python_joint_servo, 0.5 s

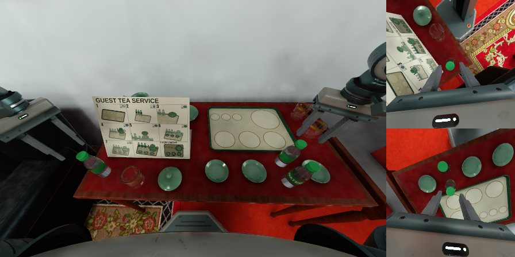R joints 60 74 -36 131 -80 115 -96, 404 -438 218, 0 0 -100, 49 87 0, 56. L joints 91 88 -77 129 -69 97 -77, 360 402 217, -10 -18 -98, -87 50 0, 57. Torso joints 650. Base. Head 0 50. Camera 130 -27 593, 64 1 -77, 0 -100 -2
right.servo_j([1.049, 1.295, -0.628, 2.283, -1.398, 2.001, -1.669])
right.gripper.move(0.056)
left.servo_j([1.587, 1.540, -1.350, 2.250, -1.204, 1.695, -1.336])
left.gripper.move(0.057)
torso.move(0.650)
base.move(0.000, 0.000, 0.000)
head.move(-0.001, 0.872)

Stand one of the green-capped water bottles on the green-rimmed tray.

right.servo_j([0.953, 1.331, -0.653, 2.302, -1.480, 1.904, -1.708])
left.servo_j([1.587, 1.539, -1.350, 2.249, -1.204, 1.695, -1.336])
